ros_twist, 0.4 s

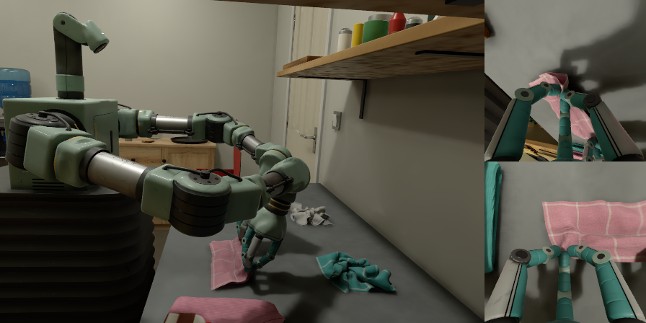R 489 -174 40, -33 0 -94, 47 87 -16, 5, tips 0 -17 144, 11 5 145, -1 -2 144. L 491 -6 39, -33 0 -94, 94 3 -33, 6, tips 0 -2 144, 14 -8 144, -14 -8 145. Base. Camera 386 -898 443, 10 98 -20, 100 -9 4

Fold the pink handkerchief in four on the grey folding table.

right_twist: {linear: {x: 0.048, y: 0.000, z: -0.023}, angular: {x: 0.00, y: 0.15, z: 0.00}}
right_gripper: {position: 0.002}
right_thumb: {thumb_x: 0.000, thumb_y: 0.000, thumb_z: 0.000}
right_index: {index_x: 0.000, index_y: 0.000, index_z: 0.000}
right_middle: {middle_x: 0.000, middle_y: 0.000, middle_z: 0.000}
left_twist: {linear: {x: 0.051, y: 0.000, z: -0.023}, angular: {x: 0.00, y: 0.16, z: 0.00}}
left_gripper: {position: 0.000}
left_thumb: {thumb_x: 0.000, thumb_y: 0.000, thumb_z: 0.000}
left_index: {index_x: 0.000, index_y: 0.000, index_z: 0.000}
left_middle: {middle_x: 0.000, middle_y: 0.000, middle_z: 0.000}
cmd_vel: {linear: {x: 0.000, y: 0.000}, angular: {z: 0.000}}
